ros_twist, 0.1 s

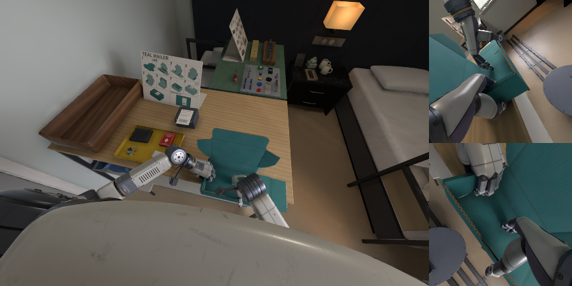R 298 -56 916, -31 -14 -94, 90 29 -33, 96, tips 15 -8 123, 21 106 124, 3 106 125, -13 107 122, -28 104 102. L 343 109 897, 1 -4 -100, -2 100 -4, 4, tips 16 -41 122, 21 -59 124, 4 -61 123, -12 -63 121, -27 -64 109. Base. Head 11 57. Camera 114 15 1602, 53 11 -84, 20 -98 0

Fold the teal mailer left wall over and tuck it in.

right_twist: {linear: {x: 0.000, y: 0.000, z: 0.000}, angular: {x: 0.00, y: 0.00, z: 0.00}}
right_gripper: {position: 0.096}
right_thumb: {thumb_x: 0.000, thumb_y: 0.000, thumb_z: 0.000}
right_index: {index_x: 0.000, index_y: 0.000, index_z: 0.000}
right_middle: {middle_x: 0.020, middle_y: 0.001, middle_z: -0.005}
right_ring: {ring_x: 0.000, ring_y: 0.000, ring_z: 0.000}
right_little: {little_x: 0.000, little_y: 0.000, little_z: 0.000}
left_twist: {linear: {x: 0.000, y: 0.000, z: 0.000}, angular: {x: 0.00, y: 0.00, z: 0.00}}
left_gripper: {position: 0.000}
left_thumb: {thumb_x: -0.020, thumb_y: 0.161, thumb_z: 0.070}
left_index: {index_x: 0.010, index_y: -0.059, index_z: 0.030}
left_middle: {middle_x: -0.001, middle_y: -0.017, middle_z: 0.005}
left_ring: {ring_x: -0.001, ring_y: -0.018, ring_z: 0.003}
left_little: {little_x: 0.000, little_y: 0.000, little_z: 0.000}
cmd_vel: {linear: {x: 0.000, y: 0.000}, angular: {z: 0.00}}
head: {pan: 0.00, tilt: 0.00}
